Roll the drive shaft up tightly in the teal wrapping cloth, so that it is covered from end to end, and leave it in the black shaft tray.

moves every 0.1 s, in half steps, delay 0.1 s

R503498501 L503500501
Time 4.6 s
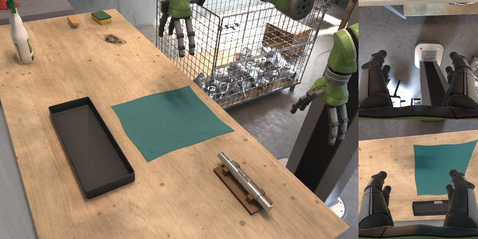C540 R505616482500600500544500410126t518426647i518574647m482574647r482426647e574576510 L608645420500600500455500590126t518574647i518426647m482426647r482574647e677608447

B503498500
B511494501
B522487502
B532481504
B541475504
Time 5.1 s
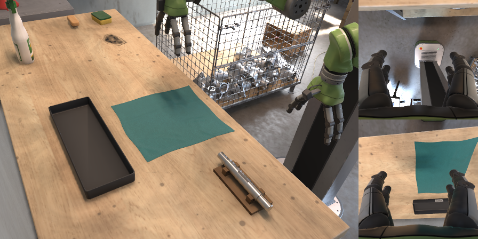C540 R501615482499600500545500410126t518426647i518574647m482574647r482426647e568576510 L604645420499600500455500589126t518574647i518426647m482426647r482574647e672608447

B548471505
B553468505
B555468506
B554469506
B550471505
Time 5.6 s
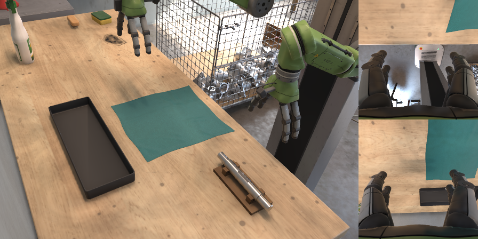C540 R465617481500600500546500411126t518426647i518574647m482574647r482426647e533576511 L570645422500600500453500588126t518574647i518426647m482426647r482574647e638608450

B544473504
B537478504
B527484503
B517490502
hold
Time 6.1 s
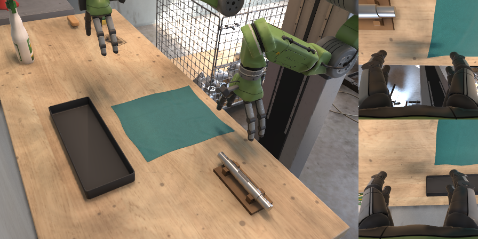C540 R446617480501600500547500412126t518426647i518574647m482574647r482426647e515576511 L551645422501600500452500588126t518574647i518426647m482426647r482574647e621607451

hold
hold
hold
hold
L494500500
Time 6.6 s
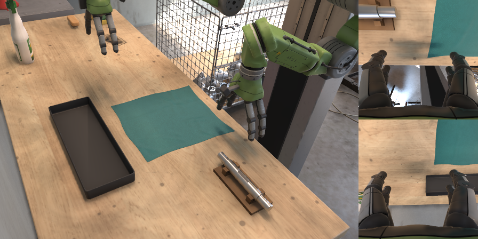C540 R447616479500600500548500412126t518426647i518574647m482574647r482426647e513576511 L552645422500600500452500588126t518574647i518426647m482426647r482574647e619608451

hold
hold
hold
hold
R513504502500492500500t500501500i500499500m500499500r500501500 L496498493500492500500t500499500i500501500m500501500r500499500
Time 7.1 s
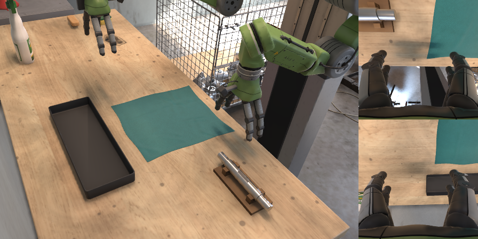C540 R446616480500600500548500412126t518426647i518574647m482574647r482426647e513576511 L551645422500600500452500588126t518574647i518426647m482426647r482574647e618607451

R518514505500482500500t500507500i500494500m500494500r500506500e512522505 L486498481500482500500t500493500i500507500m500507500r500493500
R527524506500472500500t500512500i500488500m500488500r500512500 L476496470500470500500t500488500i500512500m500512500r500488500
R536526508500464500500t500511500i500489500m500489500r500511500 L472496465500464500500t500489500i500511500m500511500r500488500
R540528508500460500500t500509499i500489499m500489499r500511499 L471494461498462501500t500491500i500511500m500511500r500489500
R543528510500460500500t500506500i500489500m500489500r500511500 L474494462499460503500t500494500i500511500m500511500r500489500
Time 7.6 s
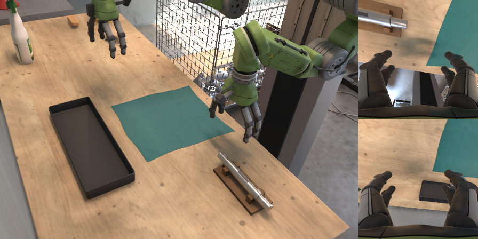C540 R452621481500600500566500425108t518438647i518562647m482562647r482438647e518580512 L546644415501600501434500575108t518562647i518438647m482438647r482561647e612608448

R543528510500462500500t500505500i500489500m500489500r500511500 L474494462499460503500t500495500i500511500m500511500r500489500
R543530510502462499500t500505500i500488500m500488500r500512500 L474496462500460500500t500495500i500511500m500511500r500489500
R543530510501462497500t500507500i500489500m500489500r500511500 L477496461500462500500t500493500i500511500m500511500r500489500
R543530510501460497500t500508500i500489500m500489500r500511500 L482496462498462501500t500492500i500511500m500511500r500489500
R547530511499460498500t500508500i500495500m500495500r500505500 L488496462499460503500t500492500i500504500m500504500r500495500
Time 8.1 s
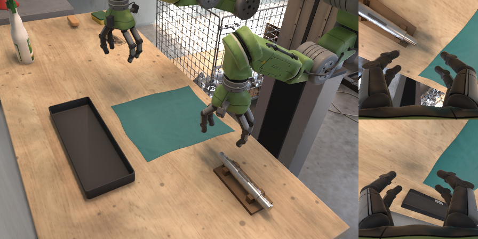C540 R464630483500600500589500455079t518449647i518544647m482544647r482456647e530588517 L538644404501600501410500544080t518551647i518456647m482456647r482544647e600608441

R550530514500462500500t500509500i500495500m500495500r500505500 L493496464499460503500t500492500i500505500m500505500r500495500
R551530516500462500500t500509500 L500496465498462501500t500491500
R553530517502462499500t500501500i500494499m500494499r500506499 L506498465498462501500t500500499i500506499m500506499r500494499
R555530516501462497500t500510499i500480497m500480497r500520497 L512500463498460501500t500489498i500521496m500521496r500479496
R558530518501462497500t500501500i500499500m500499500r500501500 L519500465500460500500t500497500i500501500m500501500r500500499
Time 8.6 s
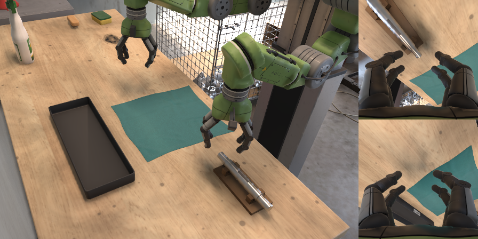C540 R475637487499600500599501485064t518458647i518537646m482537646r482463646e539597521 L538643395500600500401500513065t518543647i518462646m482462646r482538646e597608437

R558530520499460498500t500502500i500505501m500505501r500495501 L523500466500462500500t500489499i500509499m500509499r500491499
R561530521500460500500 L525500465498462501500t500502501i500490502m500490502r500511502
R563530520500462500500 L527500465498460501500
R563530520502462499500 L529500466498460501500
R563530520501460497500 L531500465500462500500i500496500m500496500
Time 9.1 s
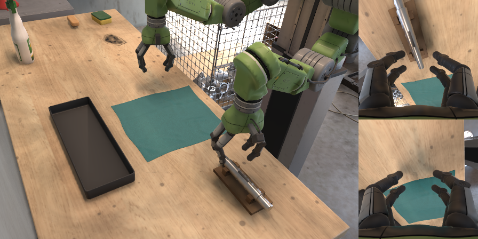C540 R490645491499600500598501520062t518461647i518539647m482539647r482461647e553606528 L544644386500600500403500478059t518538647i518464647m482464647r482537647e597609434

R561528521501462497500 L531502465500462500500
R551524518499468498500 L527502471500468500500
R538518514500476500500 L521500479497476499500e505494496
R521510508 L512498490497488499500
R508504504499496498500
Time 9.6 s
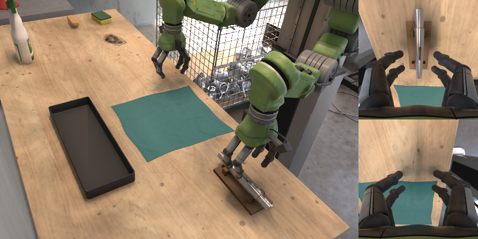C540 R503651495499600500588501547062t518461647i518539647m482539647r482461647e565609535 L550644378500600500412500452062t518539647i518461647m482461647r482539647e598609432

L501500502500500500500
hold
L501502502t500497500i500503500m500503500r500497500
L500518500t500495500i500505500m500505500r500495500
L499536498t500495500e503520501
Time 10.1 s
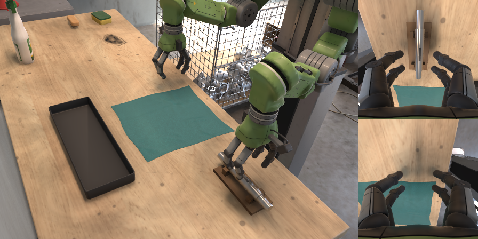C540 R503651495500600500588500547062t518461647i518539647m482539647r482461647e566609535 L550645378500600500413500451060t518538647i518462647m482462647r482538647e598609432

L499550498t500495500i500505500m500505500r500495500e504520505
L501554502t500495500i500505500m500505500r500495500
L501546502t500495500i500505500m500505500r500495500
L501532502t500493498i500510498m500510498r500490498
L501518502t500498500i500502500m500502500r500498500
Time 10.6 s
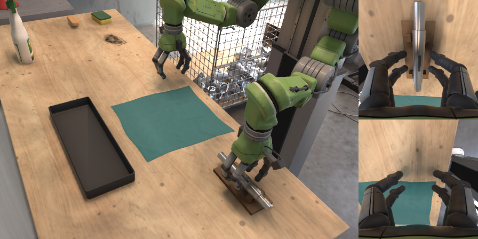C540 R503651495500600500588500547062t518461647i518539647m482539647r482461647e566609535 L549657378500600500413500451045t518530647i518469647m482469647r482531647e599615433

hold
Lt500502501
Li500499500m500499500r500501500
hold
hold
L503498501
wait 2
Lt500497500i500503500m500503500r500497500
Lt500491500i500508500m500508500r500492500
Lt500488500i500512500m500512500r500488500
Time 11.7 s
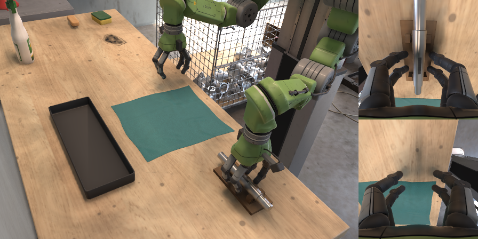C540 R503651495500600500588500547062t518461647i518539647m482539647r482461647e566609535 L550658378500600500413500451041t518528647i518472646m482472646r482529647e599616433

Lt500496499i500506499m500506499r500494499
Lt500487495i500519493m500519493r500480493
Lt500499500i500503500m500503500r500497500
Lt500493498i500509497m500509497r500490497
Lt500484494i500522491m500522491r500477490
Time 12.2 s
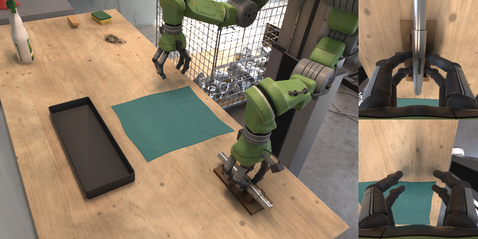C540 R503651495500600500588500547062t518461647i518539647m482539647r482461647e566609535 L550659378500600500413500451020t518518646i518483645m482483645r482518646e599616433

L503496503t500475488i500534482m500534482r500465481
L501482502t500478489i500530484m500530484r500468483
L499468504t500480490i500528486m500527486r500471485
L492454521t500482492i500525488m500525488r500474488
L484446545t500483493i500524489m500524489r500475489
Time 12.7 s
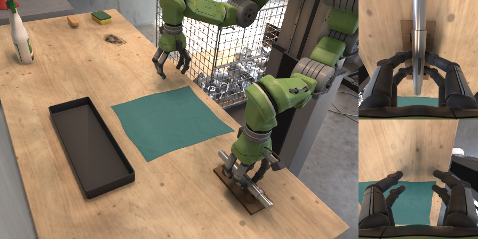C540 R503651495500600500588500547062t518461647i518539647m482539647r482461647e566609535 L549655378500600500413500451017t518517646i518484645m482484645r482517646e599614434

L470454574t500484493m500523489r500476489
L462470593i500523490m500523490
L457484605t500484493i500522490m500522490r500477489
L455488606m500521491r500477490
L455494606t500485494i500521491r500478490
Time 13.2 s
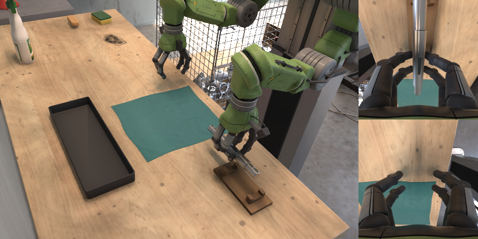C540 R503651496500600500588500547062t518461647i518539647m482539647r482461647e566609535 L542648396500600499413500451018t518517646i518483645m482484645r482517646e601611440

L455494606
L458496607
L458496607m500520491r500479491e488498514
L455498606t500486494i500520491e483494514
L455500606503502501500e478494515
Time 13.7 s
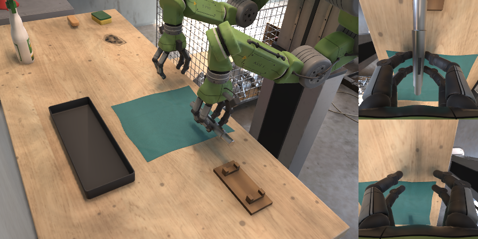C540 R503651495500600500588500547062t518461647i518539647m482539647r482461647e566609535 L530648423500600499413500451018t518517646i518483645m482484645r482517646e599612444

L457506605i500520492m500519492r500480491e474496516
L458510603e472498517
L464524588e474508516
L473536569
L485542540
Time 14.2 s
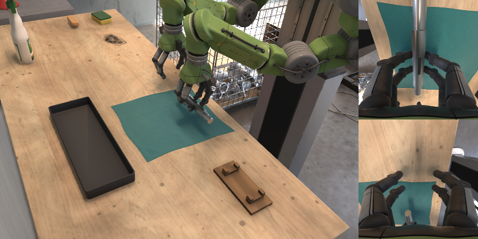C540 R503651496500600500588500547062t518461647i518539647m482539647r482461647e566609535 L519652449501600499412500452018t518517646i518483646m482483645r482517646e593612449

L495538516
L501530502
L502520499
L502510499
L502508499
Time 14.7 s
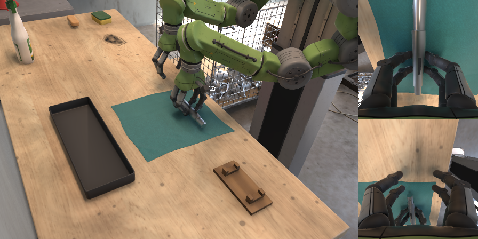C540 R503651496500600500588500547062t518461647i518539647m482539647r482461647e566609535 L517662454500600500412500452018t518517646i518483646m482483646r482517646e591618450

hold
hold
Lt500485494m500520491r500479491
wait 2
L503496501
Rt500506500i500494500m500494500r500506500 L503498501t500487495i500518493m500518493r500482493
Rt500511500i500489500m500489500r500511500 L503494501t500496498i500508497m500508497r500492497
Rt500512500i500488500m500488500r500512500 Lt500505500i500496500m500496500r500504500
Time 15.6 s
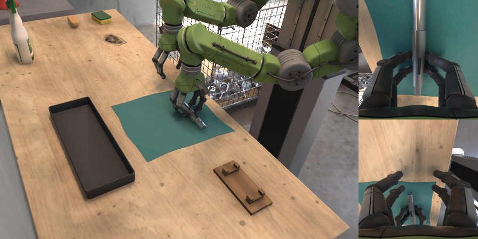C540 R503651496500600500588500547061t518462647i518538647m482538647r482462647e566609535 L517663454500600500412500452018t518517646i518483646m482483646r482517646e592619450

Rt500504499i500494499m500494499r500506499 Lt500508501i500492501m500491501r500508501
Rt500513496i500480494m500480494r500520494 Lt500508501i500491501m500491501r500508501
Rt500501500i500498500m500498500r500502500 Li500493501m500493501
Rt500510498i500487497m500487497r500513497 Lt500502500i500497500m500497500r500503500
Rt500497502i500506502m500506502r500494502 Lm500499500
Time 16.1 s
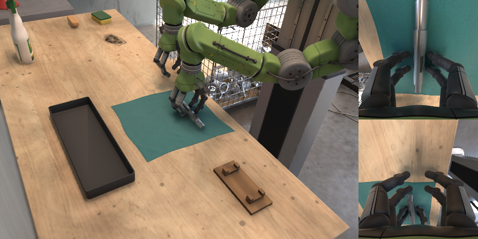C540 R503651496500600500588500547026t518478645i518519644m482519644r482481644e566609535 L517662454500600500412500452035t518526647i518475647m482475647r482525647e592619450

R504498499 L502488499t500499500m500501500r500500499
R507500496i500507502m500507502r500493502 L504470499r500499500
R514500490e501512502 L517456495
R522502483 L541452485
R534502473 L564462478
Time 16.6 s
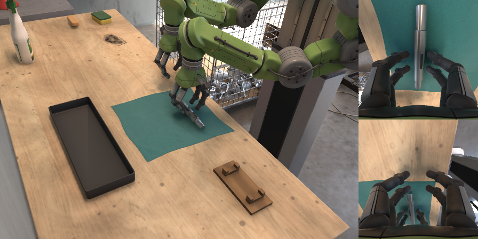C540 R504651495500600500588500547034t518475646i518525646m482525646r482475646e566610535 L518657454500600500412500452036t518525647i518474647m482474647r482526647e592616450

R548506460 L581480471
R561510448 L584502468
R572518436 L578524470
R562530443500500500500 L558538478
R539546463 L530544489
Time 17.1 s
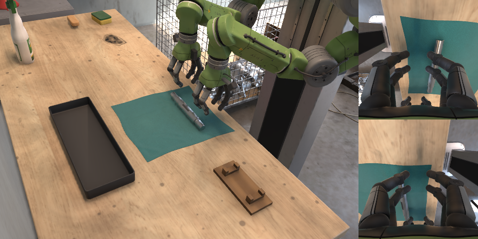C540 R517654483500600500588500547034t518475646i518525646m482525646r482475646e567614537 L536654447499600500412499452036t518525647i518474647m482475647r482525647e610615448

R516548485 L510540497
R505536496 L502532499
R502518499 L501518502
R503506501
L503502501r500501500
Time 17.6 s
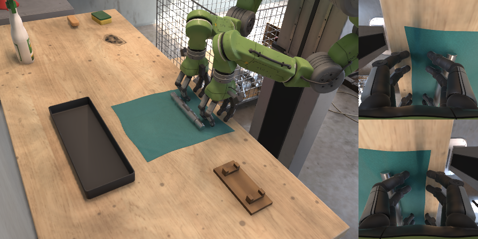C540 R522663478500600500588500547034t518475646i518525646m482525646r482476646e567620537 L540663445500600500412500452035t518525647i518474647m482475647r482525647e615619449

hold
hold
R498502501t500505500i500496500m500495500r500504500 L499500498t500494500i500505500m500505500r500495500
R496500499 L497498499
R495500497i500495500r500504500 L495498497t500494500i500505500m500505500
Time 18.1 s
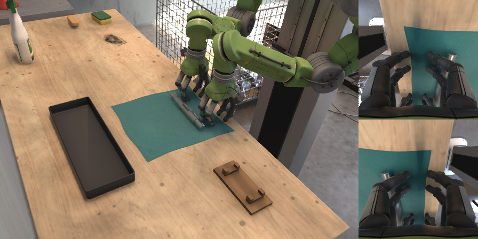C540 R522663478500600500588500547031t518477646i518524646m482523646r482476646e567620537 L540663445500600500412500452031t518523647i518476647m482476647r482524647e615620449

R495500497t500505500i500495500m500495500r500504500 L495498497t500494500i500505500m500505500r500495500
R495498497t500504500i500496500m500495500r500504500 L495498497t500494500i500505500m500505500r500495500
R495498497t500504500i500495500r500504500 L495500497t500494500i500505500m500505500r500495500
R495500497t500504500i500495500m500495500r500504500 L495500497t500494500i500505500m500506500r500495500
R495500497t500504500i500495500m500495500r500504500 L495498497t500494500i500505500m500506500r500495500
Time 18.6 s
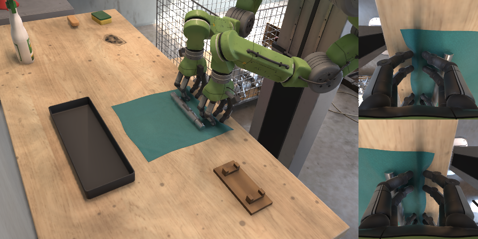C540 R520663477500600500588500547016t518485646i518516646m482516646r482483646e566620536 L538663444500600500412500452013t518513647i518484647m482484647r482516647e612619448

R495498497t500504500i500495500m500495500r500504500 L495498497t500494500i500505500m500506500r500495500
R495498497t500504500i500495500m500495500r500504500 L495498497t500494500i500505500m500506500r500495500
R495498497t500504500i500495500m500495500r500504500 L497498497t500494500i500505500m500506500r500495500
Rt500504500i500495500m500495500r500504500 L497498497t500494500i500505500m500506500r500495500
R498498501t500504500i500495500m500495500r500504500 L497500499t500494500i500506500m500506500r500495500
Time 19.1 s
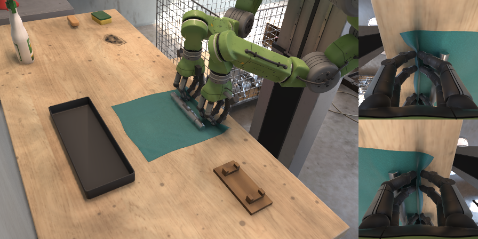C540 R519663476500600500588500547004t518490646i518510647m482509647r482488646e565620534 L537663443500600500412500452001t518505647i518489647m482492647r482510647e611619448

Rt500504500i500495500m500495500r500504500 Lt500495499i500507499m500506499r500494500
R500500500t500505500i500494500m500495500r500504501 Li500503499m500507499
R502498499t500506499i500493499m500494499r500505500 L501498502t500497498r500492498
R500492500t500505499i500497499m500494499r500506500 L500494500t500491496i500513495m500512495r500489495
R497488499t500502499r500508499 L497486499t500480489i500528485m500527484r500473485
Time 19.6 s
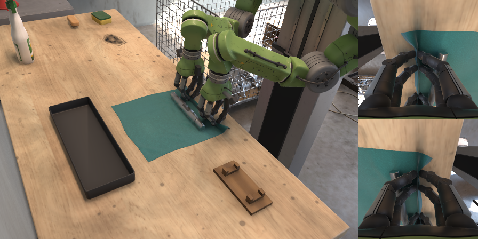C540 R518662476500600500588500547001t518492648i518508648m482506648r482490648e565620534 L536662443500600500412500452000t518504648i518488648m482493649r482509649e611619448

R495480497 L495480497t500471481i500541473m500540471r500461472
R492474496t500509496i500487494m500487494r500512494 L492474496t500469478i500543469m500543467r500457468
R487472493t500520489i500472484m500472483r500527484 L487472491
R477474488t500530482i500460472m500459470r500539472 L480474489i500543470m500542468r500458469
R472480484t500532480i500457469m500457467r500542469 L472480485
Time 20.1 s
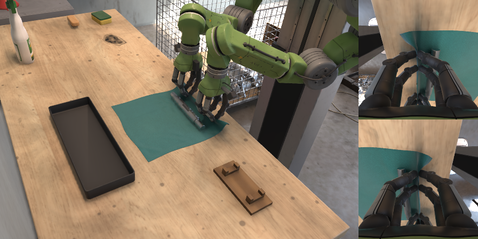C540 R516657475500600500588500547000t518492648i518508648m482506648r482492648e563617532 L534657442500600500412500452000t519503647i518490647m482494648r482508648e608616448

R467486483 L467486483
R470494484 L467494483
R470500484 L470500484
R472510485 L474510485
R477514488 L479514488
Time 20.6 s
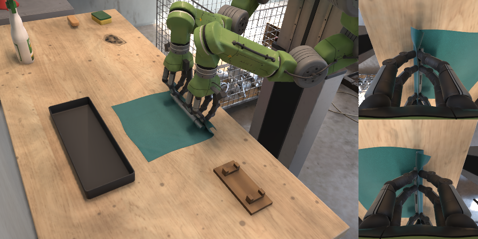C540 R508655470500600500588500547000t518493648i518508647m482505648r482492648e557615526 L525655437500600500412500452000t519502647i518489648m482494648r482508648e599614447

R487510493 L487510493t500470480
hold
hold
Rm500459469
hold
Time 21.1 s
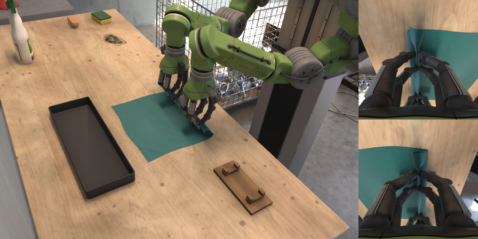C540 R505657469500600500588500547000t518493648i518508647m482505647r482491648e555616523 L523656436500600500412500452000t519502647i518489648m482494648r482508648e596615446

hold
hold
hold
hold
hold
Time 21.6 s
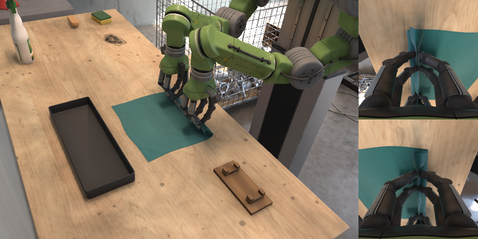C540 R505657469500600500588500547000t518493648i518508647m482505647r482491648e555616523 L523656436500600500412500452000t519502647i518489648m482494648r482508648e596615446

R501506502497500505500t500531480 L502506499495500506500
R498508501495500512500t500523485i500467478m500468478r500533478 L500510500493500511500t500479486i500535478m500532477r500467478
R500508500491500518500t500505495i500489493m500491493r500512492 L500510500491500518500t500498495i500514492m500510492r500489492
R500508500488500523500t500491499i500508499m500511499r500493498 L502510499488500521500t500514499i500495498m500490498r500508498
R500504500485500528500t500489500i500512500m500516500r500490499 L500506500485500526500t500516500i500491499m500487499r500511499
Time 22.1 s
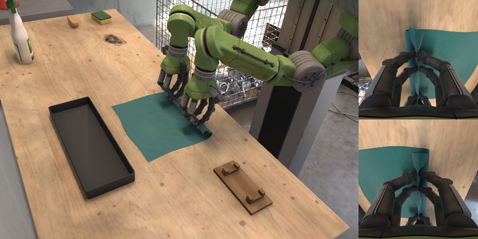C540 R504657468491599495588510547000t518491646i518507646m482505646r482490647e557619525 L522657435490599496413489452000t518505646i518490647m482493646r482509646e599618447

R497502499486500529500t500488501i500514501m500517502r500489500 L497504499482500529500t500516501i500488500m500485501r500512501
R495502497484500530500t500494500i500512501m500517502r500493500e536522543 L497500497482500531500t500507500m500484502r500508501
R495504497484500530500t500499500i500510501m500515503r500498501 L495502497484500530500t500501500i500493501m500487502r500502500
R492504496483500533500m500514503 L492504494483500533500i500494502m500488503r500500501
R487504493481500535500i500507502m500513504e522514531 L487504491481500533500m500488504e561514500
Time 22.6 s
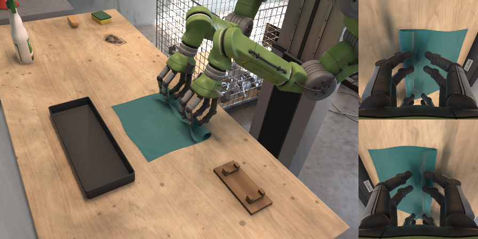C540 R502656467466592482581539544023t518480647i518519645m482517644r482480647e565625535 L520656434466592482419461456024t518520646i518481645m482483644r482520646e611626448

R481506491481500535500m500512504r500501500 L482506489481500533500r500499500
R476508489481500535500m500512504 L477506486481500535500i500498501m500490504
R467506483481500535500i500503502m500511504 L469504482480500536500m500490504
R460504479481498535500i500502501 L462504478480500536500i500499501
R456508478480500538500i500501501 L455506476480500536500i500501500
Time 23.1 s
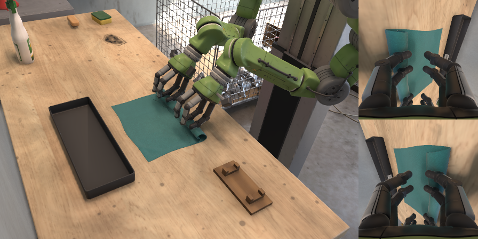C540 R495654463441574468565567535027t518481647i518523647m482520647r482481647e571630544 L513654430440573467436432465025t518519646i518478647m482481647r482519646e623630448

R455512476482500537500i500498500 L454510474481500535500i500502500
R456510474485500532500i500497500 L455508476482502531500m500491502
R457506476487498525500m500507501 L455506476485502526500
R456506478491500518500i500497499 L457506476490500516500m500494501
R456506480m500504500 L459504477m500496500
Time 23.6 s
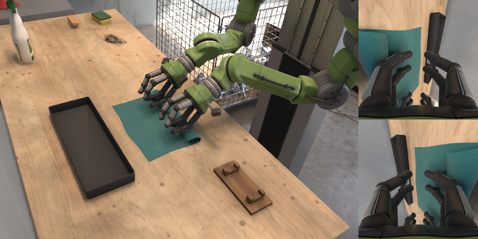C540 R483653457425552459546585524024t518481647i518520647m482524649r482481647e572634545 L500653424424551460455414475023t518519646i518480647m482476649r482519646e624634448

R471488486499500504500m500502500 L472484484m500498499
R490464495500498500500m500500499 L490462495498500501500m500500499
R526460511507500489500m500496499 L521458514505500490500m500505498
R555474523514500477500m500494498 L550476535513500475500m500506498
R569494527516500470500m500494499 L562496544516500470500m500506499
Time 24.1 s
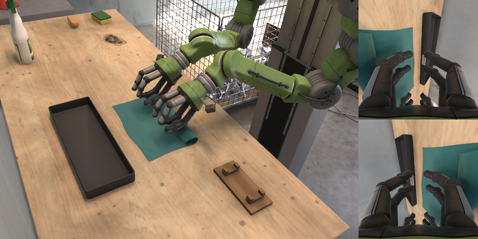C540 R481649455427556461549583527022t518481647i518519647m482524648r482481647e570634541 L498648423427555460451417473023t518519646i518481647m482476647r482519646e619634449

R564510524516500470500 L557512541516500470500
R540512515511500480500 L535514525511500480500
L511506509505500490500
hold
R500502500502500499500 L500500500
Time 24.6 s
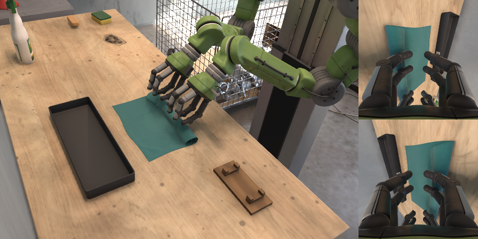C540 R492650460438570466562571533022t518481647i518519647m482519647r482481647e570631542 L508650430438570466438429466023t518519646i518481647m482481647r482519646e620631448

R503500501
hold
hold
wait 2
L502502499
hold
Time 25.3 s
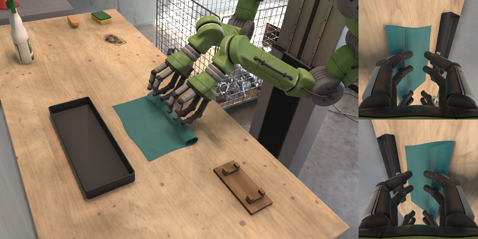C540 R492650460438571467562571534022t518481647i518519647m482519647r482481647e570631542 L508650430438571466438429466023t518519646i518481647m482481647r482519646e619631448

hold
hold
R508502504e505486511 L510502505e514486498
R515508508 L515506508
R515520508 L513520509
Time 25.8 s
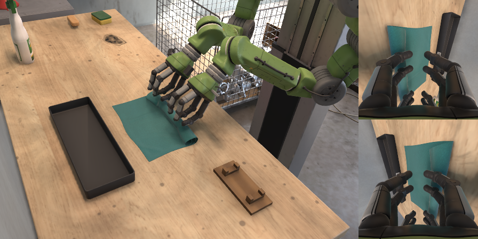C540 R492650460438571467562571534022t518481647i518519647m482519647r482481647e570630542 L509650430438571466438429466023t518519646i518481647m482481647r482519646e620630448

R505532503 L503532503
R482520491495500506500 L482522491498500507500
R462508480491500513500 L462508480494500514500
R447502472488500521500 L449502472488500521500m500496501
R442498468485500528500m500505501 L442498468485500526500
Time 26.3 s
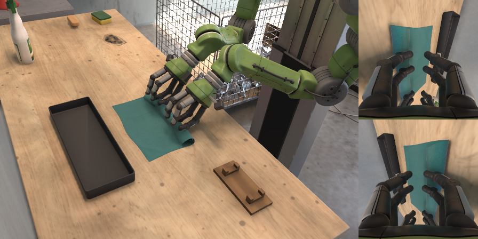C540 R489654458434565464558576531022t518481647i518518646m482515646r482481647e571631544 L505654428433565464443424468022t518519646i518482647m482485645r482519646e622631448

R439502466487500525500 L439500464485500526500m500493502
R440502468489500520500m500508502 L439504466488500521500m500491502
R458486479493500513500i500502501m500509502 L459488477493500513500m500491502
R483470493499500504500m500509502 L484468490499500503500i500498500m500491502
R513464509505500490500 L514464506505500490500i500499500
